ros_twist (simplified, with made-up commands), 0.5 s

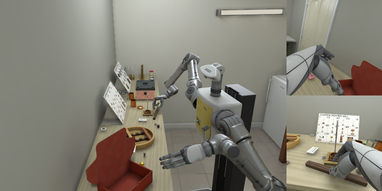R 275 -610 49, 36 44 -82, 90 -38 19, 12, tips 15 30 134, 16 71 136, 7 47 80, -11 43 71. L 479 432 309, 70 -51 -50, -69 -67 -28, 104, tips 9 10 133, 25 -112 135, 6 -113 135, -11 -113 131. Base. Camera 752 1268 948, -18 -91 -37, -98 20 -2

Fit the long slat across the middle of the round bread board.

right_twist: {linear: {x: -0.004, y: 0.000, z: -0.046}, angular: {x: 0.00, y: 0.00, z: 0.00}}
right_gripper: {position: 0.015}
right_thumb: {thumb_x: -0.003, thumb_y: -0.003, thumb_z: 0.000}
right_index: {index_x: 0.000, index_y: 0.005, index_z: 0.000}
right_middle: {middle_x: 0.000, middle_y: 0.000, middle_z: 0.000}
right_ring: {ring_x: 0.000, ring_y: 0.000, ring_z: 0.000}
left_twist: {linear: {x: 0.000, y: 0.000, z: 0.000}, angular: {x: 0.00, y: 0.00, z: 0.00}}
left_gripper: {position: 0.104}
left_thumb: {thumb_x: 0.000, thumb_y: 0.000, thumb_z: 0.000}
left_index: {index_x: 0.000, index_y: 0.000, index_z: 0.000}
left_middle: {middle_x: 0.000, middle_y: 0.000, middle_z: 0.000}
left_ring: {ring_x: 0.000, ring_y: 0.000, ring_z: 0.000}
cmd_vel: {linear: {x: 0.000, y: 0.000}, angular: {z: 0.000}}
